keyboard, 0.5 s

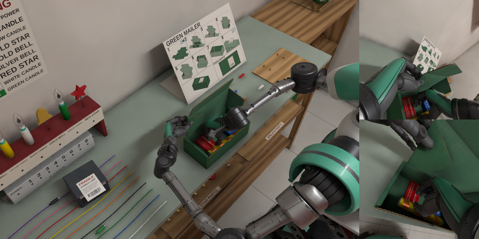R 130 1090 811, 6 99 -9, -60 10 79, 24, tips 15 30 123, 21 69 126, 4 69 126, -13 70 122, -28 72 109. L 33 973 808, 79 15 59, 60 4 -80, 0, tips 14 -42 124, 19 -56 124, 5 -57 122, -12 -56 119, -27 -57 109. Base. Camera 1142, 0 76 64, 100 0 0

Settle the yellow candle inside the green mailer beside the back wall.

R> a4 r6 w5 i9 j7 z5 thumb -1 -7 2
